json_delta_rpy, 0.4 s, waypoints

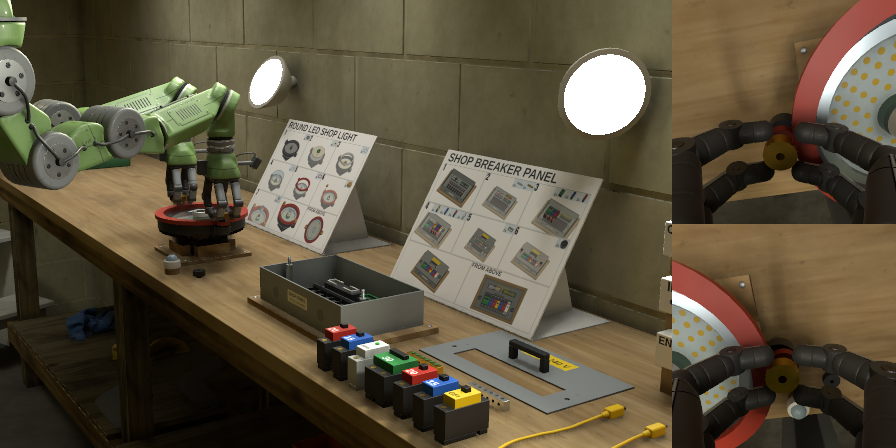R 600 34 101, -1 0 -100, -11 -99 0, 13, tips 19 -15 131, 18 14 131, -18 15 130, -18 -15 131. L 600 264 100, -1 0 -100, -20 -98 0, 15, tips 18 15 131, 18 -16 131, -18 -15 131, -18 14 131. Base. Camera -239 -1791 544, 51 83 -22, 85 -53 0

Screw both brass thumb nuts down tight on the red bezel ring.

{"right": {"position": {"x": 0.5, "y": -0.4, "z": -0.4}, "rotation": {"roll": 0.3, "pitch": -0.1, "yaw": 53.5}, "thumb": {"thumb_x": 0.0, "thumb_y": 0.5, "thumb_z": 0.0}, "index": {"index_x": 0.0, "index_y": -0.3, "index_z": -0.7}, "middle": {"middle_x": 0.0, "middle_y": -0.5, "middle_z": -0.2}, "ring": {"ring_x": 0.0, "ring_y": 0.8, "ring_z": -0.8}}, "left": {"position": {"x": 1.6, "y": 0.3, "z": 0.9}, "rotation": {"roll": 0.2, "pitch": -0.4, "yaw": 53.5}, "grip": 0.11, "thumb": {"thumb_x": 0.0, "thumb_y": -0.6, "thumb_z": -0.3}, "index": {"index_x": 0.0, "index_y": 1.4, "index_z": 0.2}, "middle": {"middle_x": 0.0, "middle_y": 0.2, "middle_z": 0.0}, "ring": {"ring_x": 0.0, "ring_y": 0.2, "ring_z": -0.1}}, "base": {"forward": -0.1, "left": -0.1, "turn_left": 0.0}}
